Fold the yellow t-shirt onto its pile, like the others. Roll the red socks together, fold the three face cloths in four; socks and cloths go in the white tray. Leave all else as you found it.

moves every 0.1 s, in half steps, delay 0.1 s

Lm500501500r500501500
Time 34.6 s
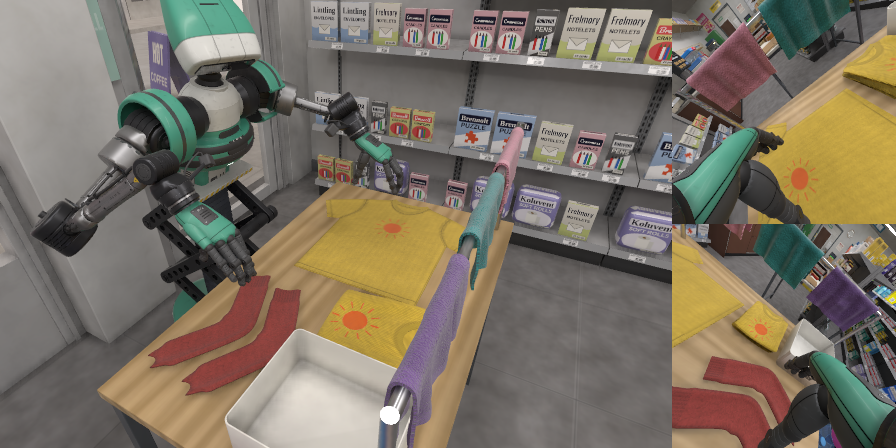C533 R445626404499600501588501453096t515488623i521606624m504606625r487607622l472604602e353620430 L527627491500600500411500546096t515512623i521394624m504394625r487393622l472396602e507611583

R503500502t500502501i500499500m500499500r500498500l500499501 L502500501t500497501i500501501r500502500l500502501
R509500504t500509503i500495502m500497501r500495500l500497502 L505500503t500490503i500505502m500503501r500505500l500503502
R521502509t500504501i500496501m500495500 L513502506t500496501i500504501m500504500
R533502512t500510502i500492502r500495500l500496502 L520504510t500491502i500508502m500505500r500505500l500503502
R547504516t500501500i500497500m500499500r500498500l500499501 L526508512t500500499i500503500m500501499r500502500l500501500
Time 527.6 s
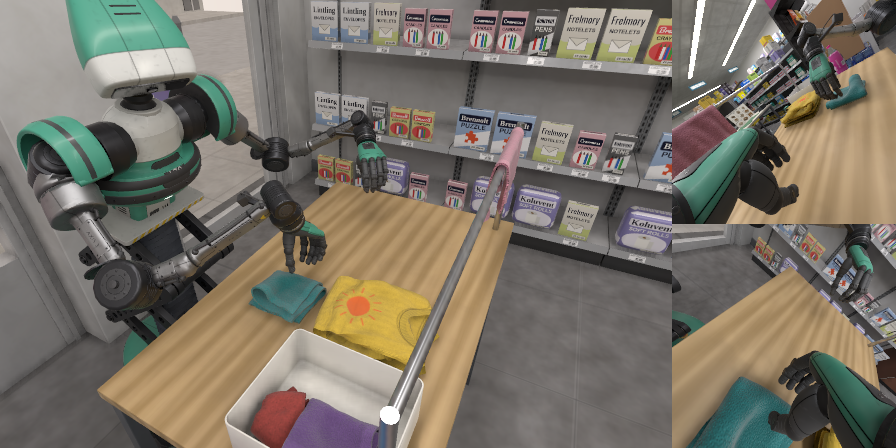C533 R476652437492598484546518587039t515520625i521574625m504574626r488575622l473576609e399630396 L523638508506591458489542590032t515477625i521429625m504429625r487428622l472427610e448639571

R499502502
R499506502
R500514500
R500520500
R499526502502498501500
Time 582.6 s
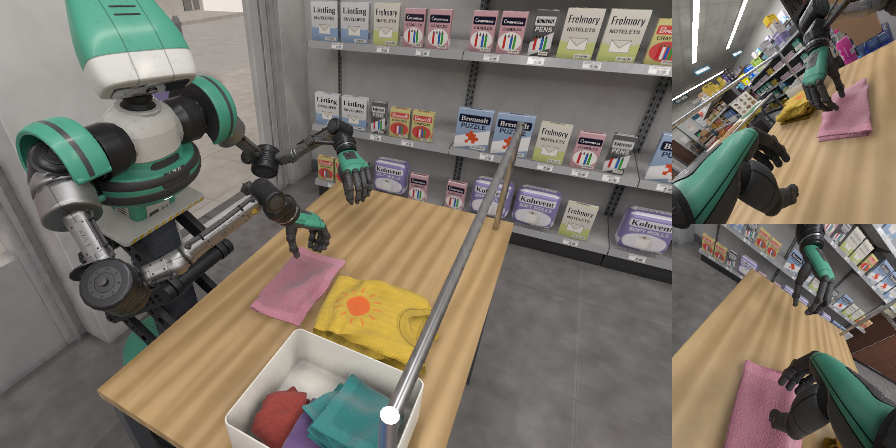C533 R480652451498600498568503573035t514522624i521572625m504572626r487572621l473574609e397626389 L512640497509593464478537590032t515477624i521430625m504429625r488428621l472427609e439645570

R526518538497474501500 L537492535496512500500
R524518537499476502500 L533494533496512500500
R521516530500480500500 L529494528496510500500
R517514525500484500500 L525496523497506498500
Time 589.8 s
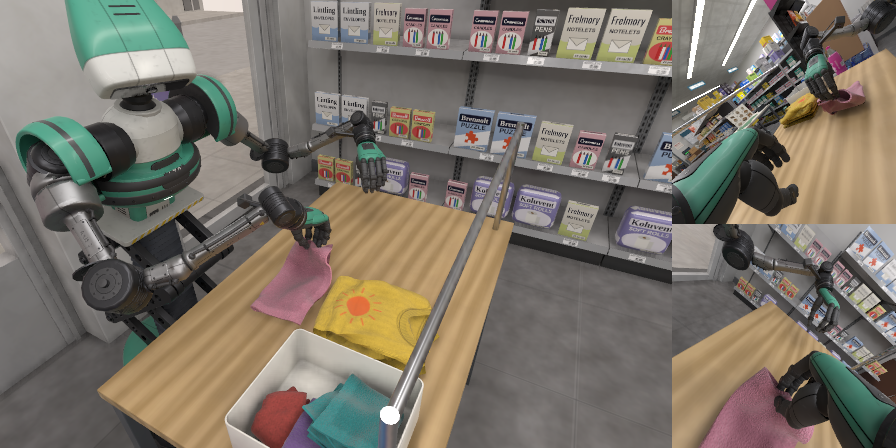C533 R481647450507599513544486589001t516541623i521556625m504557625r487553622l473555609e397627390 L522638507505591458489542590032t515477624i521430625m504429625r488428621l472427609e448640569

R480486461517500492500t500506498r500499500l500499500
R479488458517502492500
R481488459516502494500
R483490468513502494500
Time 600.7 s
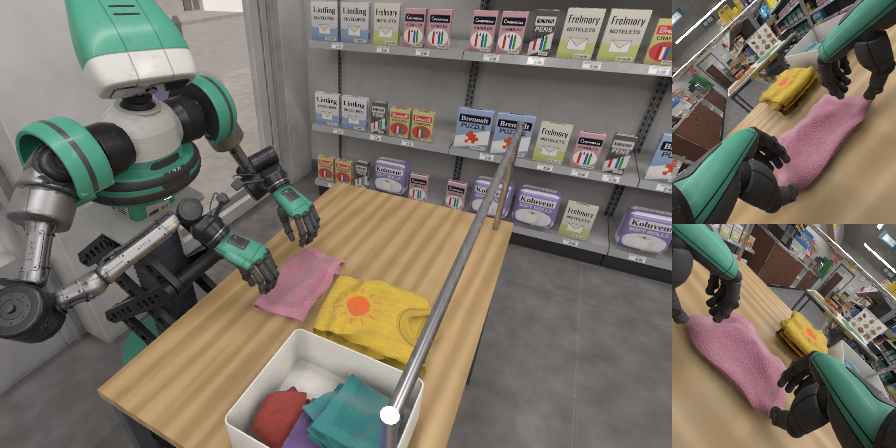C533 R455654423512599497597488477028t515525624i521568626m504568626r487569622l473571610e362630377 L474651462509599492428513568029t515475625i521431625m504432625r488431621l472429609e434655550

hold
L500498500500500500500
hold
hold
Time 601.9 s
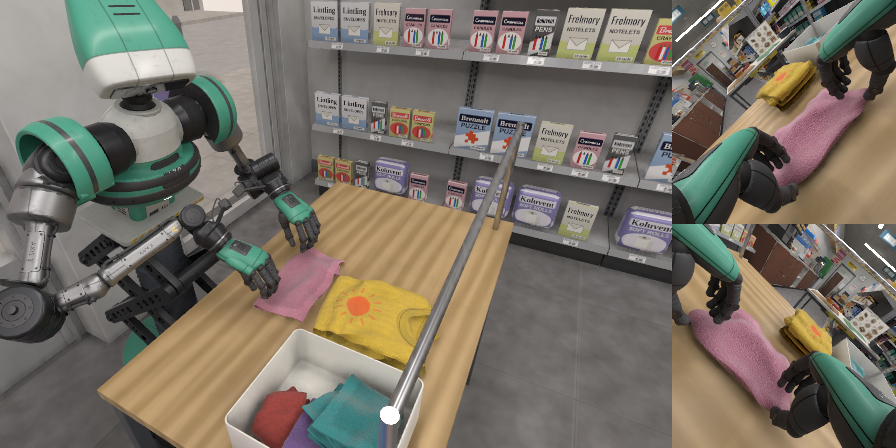C533 R456658424512599497597488477028t515525624i521568626m504568626r487569622l473571610e361632378 L475657462509599491428512568029t515475625i521431625m504432625r488431621l472429609e431655553

R501524506 L505526508
R501520503 L504522505
R501516503 L504516505
R501510503 L502512504
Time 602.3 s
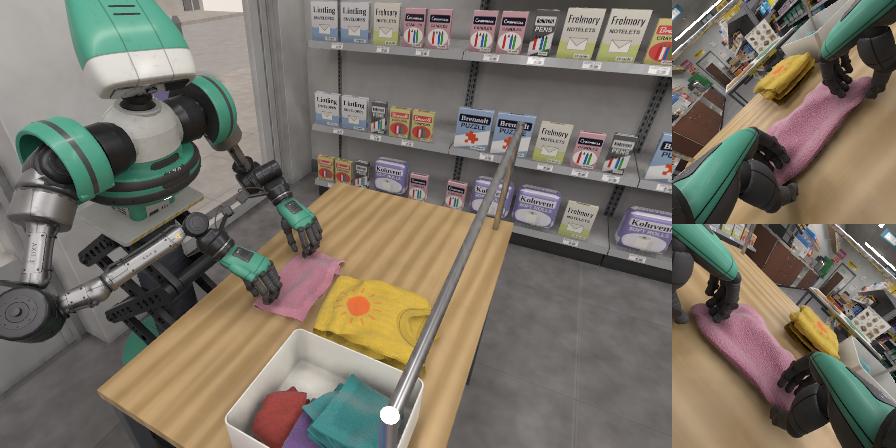C533 R456664425512599497597488477028t515525624i521568626m504568626r487569622l473571610e360633380 L476662464509599491428512568029t515475625i521431625m504432625r488431621l472429609e429655557

Li501501500
R500504500
L502502501
hold
Ri500500499
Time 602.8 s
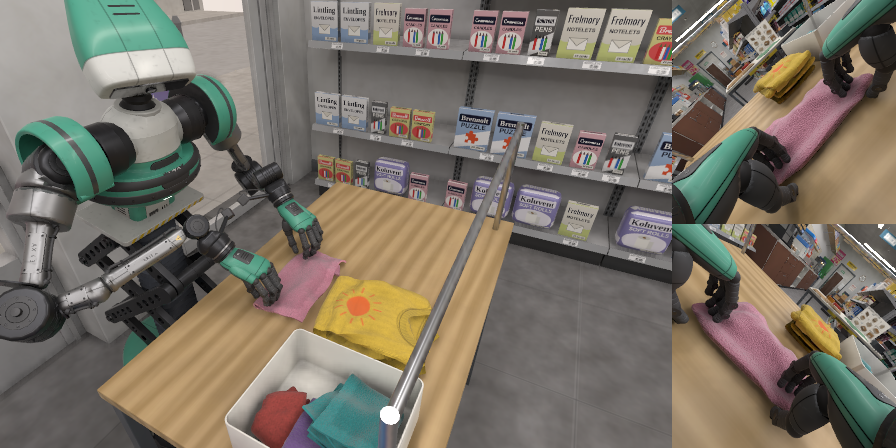C533 R456665425512599497597488477027t515526624i521568626m504568625r487569622l473571610e359634380 L476663464509599491428513568029t515475625i522431625m504432625r488431621l472429609e428655558

R500502500500500500500t500501500i500499500m500499500r500499500l500499500 Lt500498500i499502500m500501500r500501500l500502500
Ri500499500 L501502498500500500500i499503500
R503502499499500497500i500499500r500496500l500496500 Lt500497499i499501500r500504500l500505500
Rt501506499i500497499m500498499r500494500l500494500 L503500499t500493498i500503499m500502500r500506500l500506500
R503500499t501510498i500496499m500497499 L503500499500500500500t500499500i500501500m500500501r500503500l500503500
Rt501511497i500495499m500497499 L504502498498500499500t500496500i500503500m500501500r500503500l500503500
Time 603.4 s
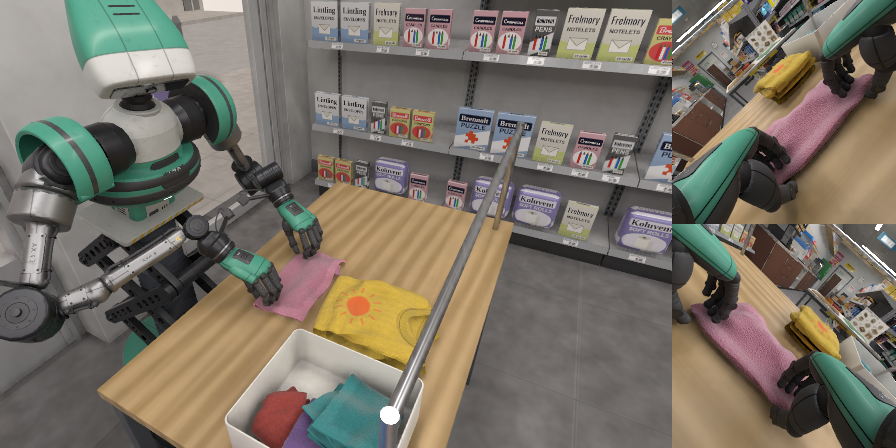C533 R456665425513599497596486477025t515527624i521567625m504567625r487565622l473567610e359634380 L476663464510599491428513568024t515471624i521433625m504433625r488435621l472433609e428655558

R503500499499500497500t500508498 Lt500502501i500501500m500502500r500499500l500499500
Ri500496499m500498500r500499500l500499500 L501502498499500497500t500499500m500501500r500502500l501502500
R502502501499500497500m500498500r500499500l500498500 L501502498499500497500t500495499i500503499m500502500r500503500l501503500
R503502499499500497500t500502500m500498500r500498500 L501502498497500498500t500499500i500499500m500499500r500501500l500501500
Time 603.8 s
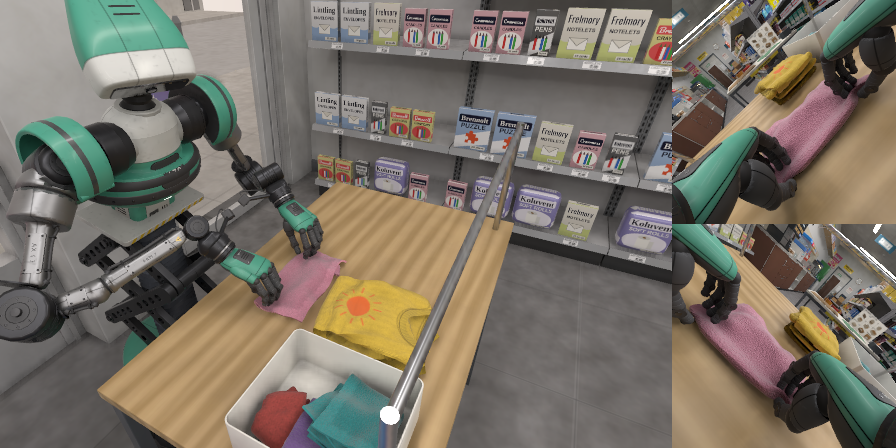C533 R457665425515599497596485477010t516538622i521563624m504564624r487562622l473564610e359634380 L477663464511599490428515568020t515470624i521435625m504435625r488437621l472435609e428655558

R503500499499500497500t500502500i500498500m500498500l500498500 L503500499497500498500t500496499i500501500m500501500r500502500l500501500
R501500498499500497500i500498500 Lt500501501i500500501m500501501r500499500l500499500
R503500499498500496500t500502500i500498500m500498500r500499500l500498500 L501500498499500497500t500499501i500503501m500504501r500501500
R503502499499500494500t500503500i500497500r500498500 L501502498498500496500i500503500
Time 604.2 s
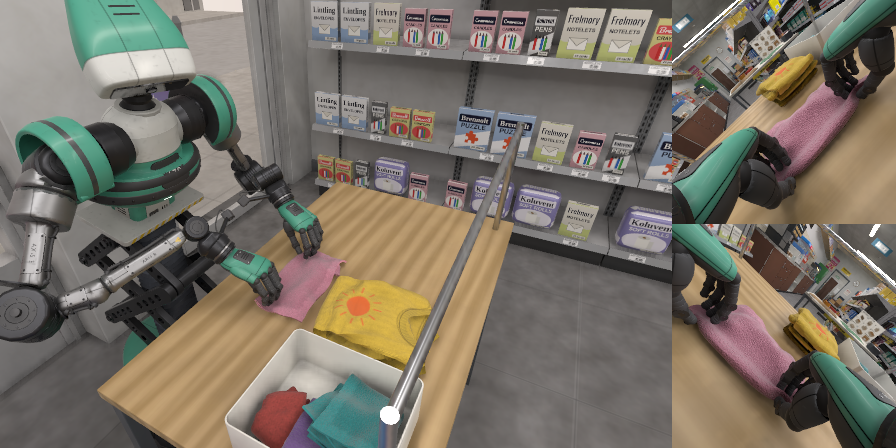C533 R458665425517599496596483477007t516539622i521561624m504562624r487560622l473562610e358634380 L477663463512599488428517567015t515467624i521436625m504437625r488439621l473437609e427655559

Rm500498500l500498500 L501502498t500496499i500501499m500501499r500504500l500504500
Rt500503499i500497499m500498500r500498500 Lt501491498i500504499m500503499r500505500l500506500
Rt500504499i500496499m500497500r500498500l500498500 Lt501491497
Rr500498500 Lt501490497i500506499m500503499
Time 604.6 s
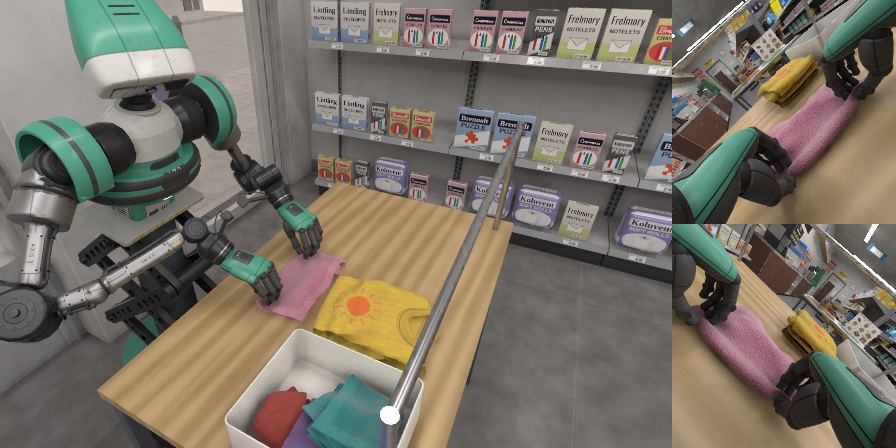C533 R458665425519598496595480478005t516540622i521560624m504561625r487558622l473560610e358634380 L478663463514598487429519567011t515465624i521438625m504439625r488442622l472440609e427655560

hold
Rt500505498m500497499r500498500l500499500
Ri499496499 Lt501495499m500502500r500501500
Rl500499500
Li499504499
Lt501495498i499505499m500503499r500501500l500501500
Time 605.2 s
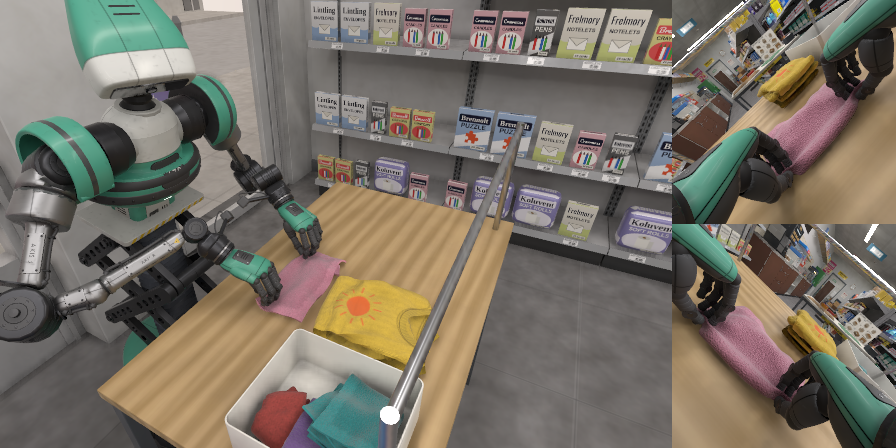C533 R458665425519598496595480478004t516539622i520559625m504560625r487555622l473557610e358634380 L478663463514598487429519567002t515458623i521441625m504441625r488445621l473443609e427655560

hold
Lr500501500
R500500500 Ll500501500
R501496498 L500498500498500499500t501494498
R501492498498500499500 L503492499
R501486498498500496500 L504486498497500498500
R504480498499500494500 L507478497497500498500i500505498
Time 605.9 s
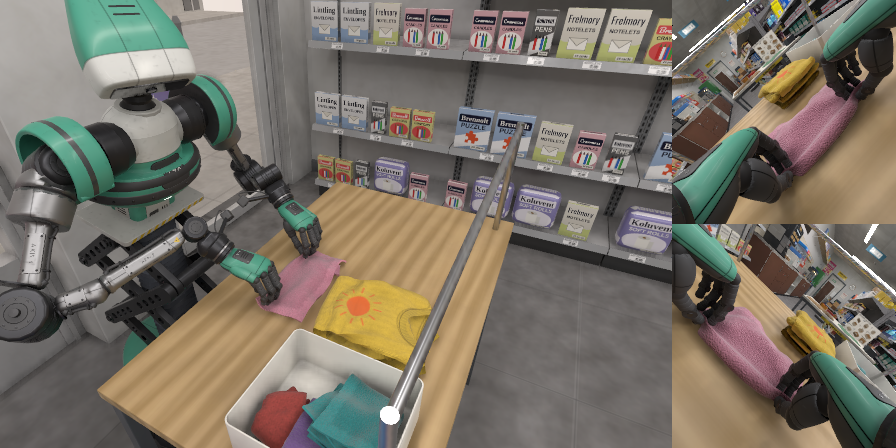C533 R458664425520598495595480478004t516539622i520558625m504559625r487555622l473557609e358634380 L478662463515598486429520567001t515458622i521441625m504442625r488446621l472444609e427655560

R505472496500500493500 L507470497496500495500
R504468498500500493500 L507466497494500494500
R504468498498500492500 L507466497494500494500
R507470497498500492500e505490492 L508468495494500494500
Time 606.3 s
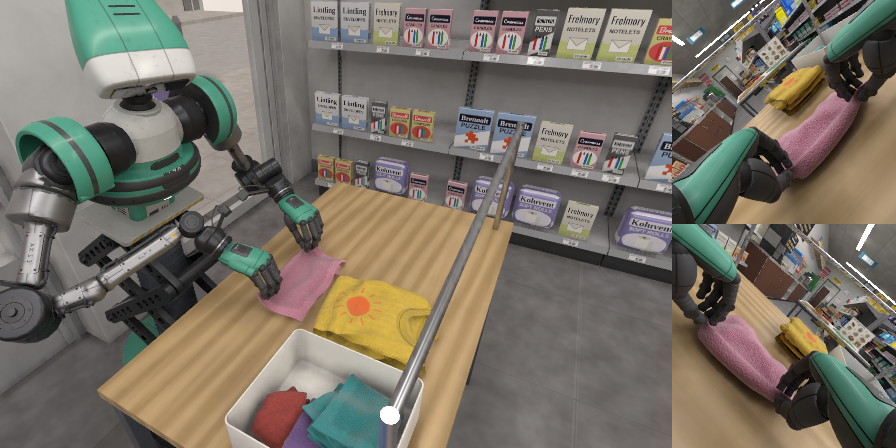C533 R459658424524597495594475478004t516540622i520558625m504559625r487555622l473557609e358633379 L479656462518597483430525566001t515458622i521442625m504442625r488446621l472444609e428655559

R508470495498500492500 L510468495494498494500
R509470494498500492500 L510470495494498494500
R510468492497500491500 L512468493493500493500
R513468491496500488500 L513466491492500490500
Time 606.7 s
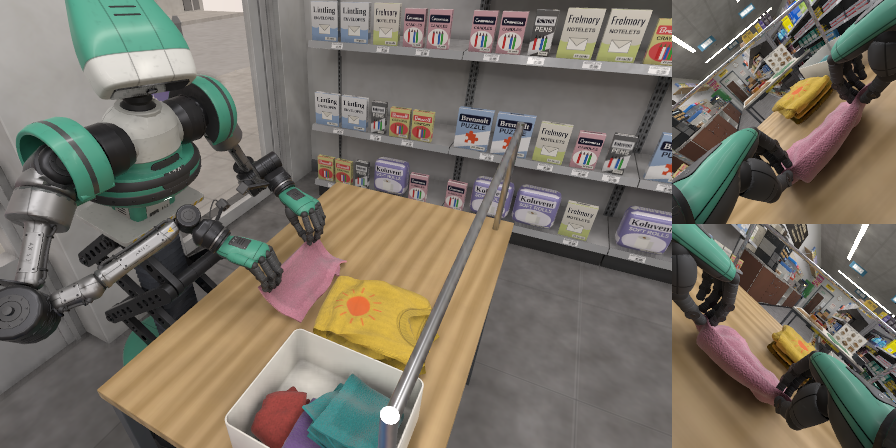C533 R461652423530595493593469478004t516540622i520559625m504559625r487555622l473557609e359632378 L481650461522595479430530565001t515457622i521441625m504442625r488446621l473444609e430655557

R515466491497500486500 L515466491492500490500
R516466489497500486500 L516466489490500489500
R515466488497500486500 L516466489489500491500
R515468488496500488500 L516466489491500492500
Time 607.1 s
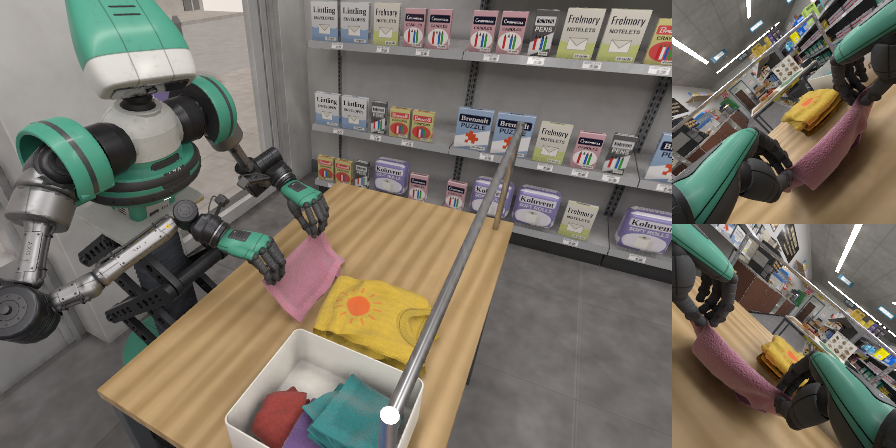C533 R465645421538592491589461479004t516540622i520559625m504559625r487555622l473557609e359631377 L485643459529592473433539563001t515457622i521441625m504442625r488446621l473444609e432655555

R516468489498500489500 L516468489492500490500
R518470488498500489500 L518470488492500490500
R519472486498500489500 L519472489491500492500
R519472486498500489500 L520472487493500493500
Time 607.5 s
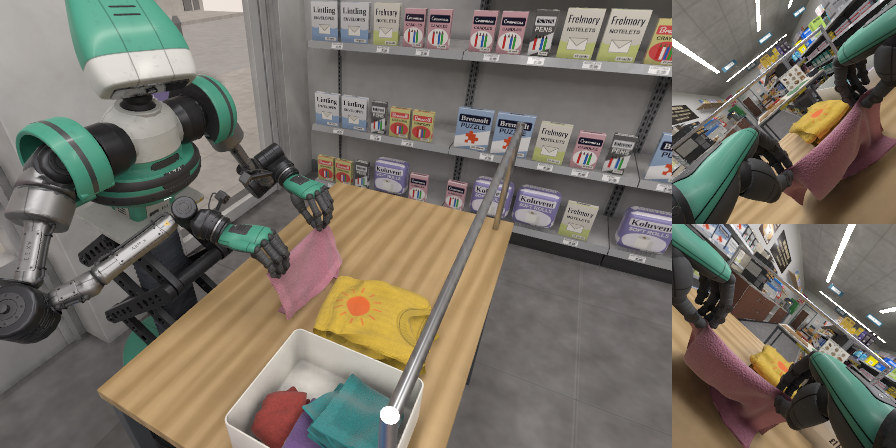C533 R468639418545588489586453480004t516540622i520559625m504559625r487555622l473557609e360630377 L488637456534588468435547560001t515457622i521441625m504442625r488446621l473444609e434655553

R520470484498500489500 L521470485494500491500
R521470482498500489500 L522470484492500490500
R522470484498500489500 L522472484491500492500
R522472484498500489500 L522472484493500493500
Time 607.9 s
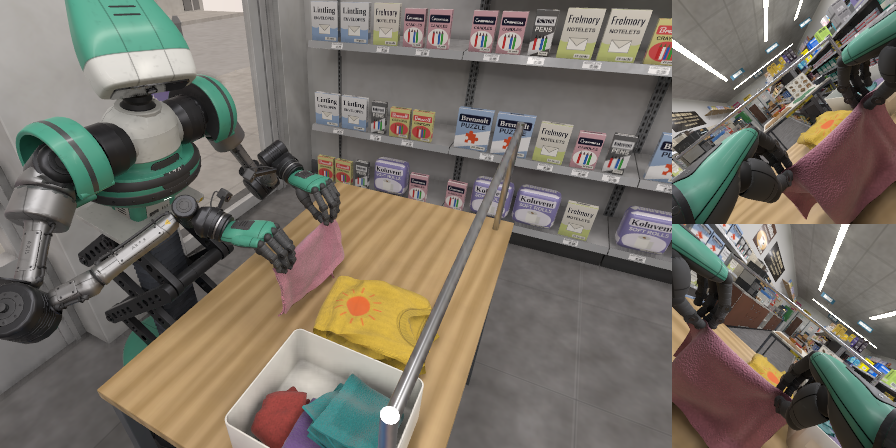C533 R473633415552585488582447481004t516540622i520559625m504559625r487555622l473557609e360629376 L493630453539584463438554558001t515457622i521441625m504442625r488446621l473444609e437654550

R522472484498500489500e508490495 L522472484493500493500
R521474482498500492500 L521476485494500491500
R519478486498500492500 L518480488494500494500
R515482488500500493500 L515484488496500495500
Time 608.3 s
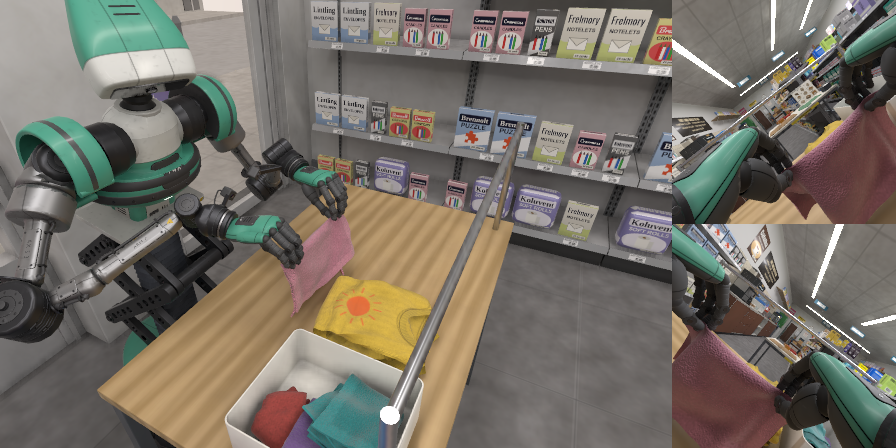C533 R477628411557581486579441482004t516540622i520559625m504559625r487555622l473557609e362627375 L498625449543581460441559555000t515457622i521441625m504442625r488446621l473444609e440653546

R510486492499500494500 L513486491
R506492494 L508490495498500496500
R504496498 L504496498
L500498500498500499500
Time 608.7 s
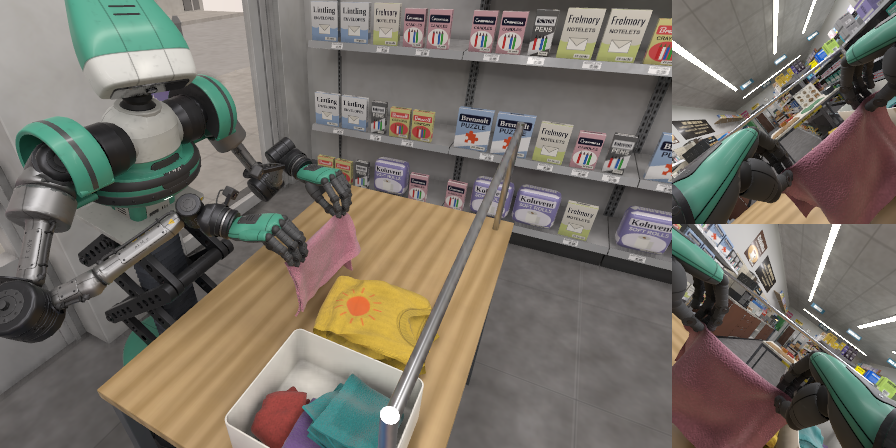C533 R480625409560579486577439482004t516540622i520559625m504559625r487555622l473557609e363627375 L500623448545579458443561554000t515457622i521441625m504442625r488446621l473444609e442653544

hold
hold
L500500500
hold
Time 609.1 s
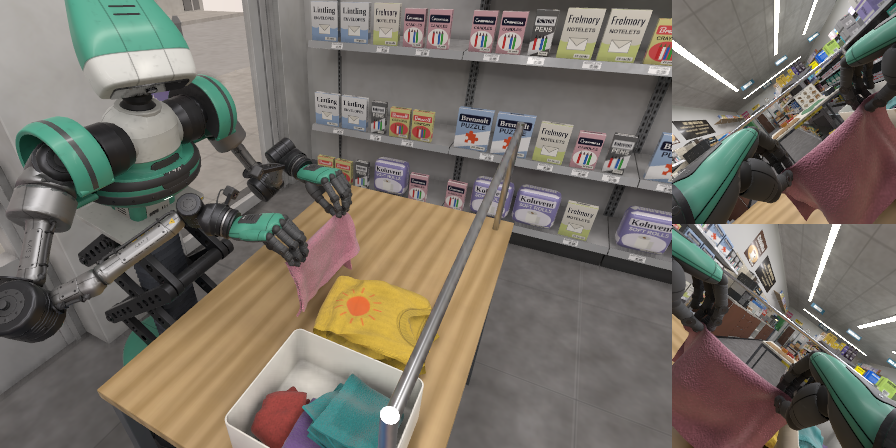C533 R480625409560579486577439482004t516540622i520559625m504559625r487555622l473557609e363627375 L500623448545579458443562554000t515457622i521441625m504442625r488446621l473444609e441653544

hold
hold
hold
hold
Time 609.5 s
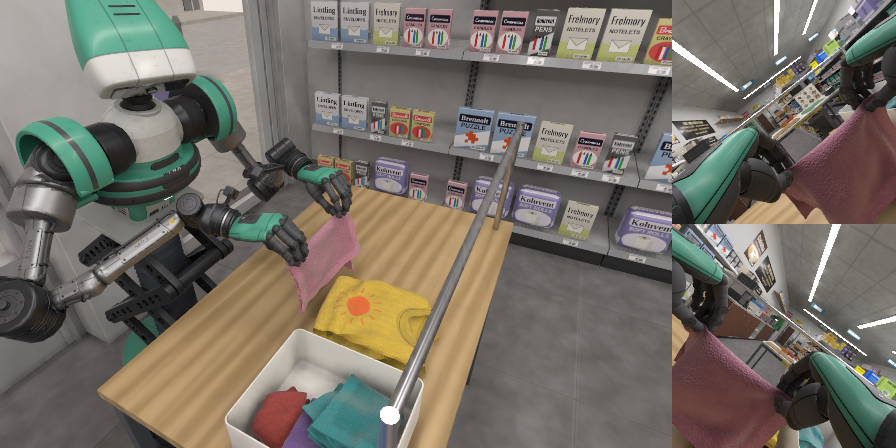C533 R480625410560579486577439482004t516540622i520559625m504559625r487555622l473557609e363627375 L500623448545579458443562554000t515457622i521441625m504442625r488446621l473444609e441653544

hold
hold
hold
hold
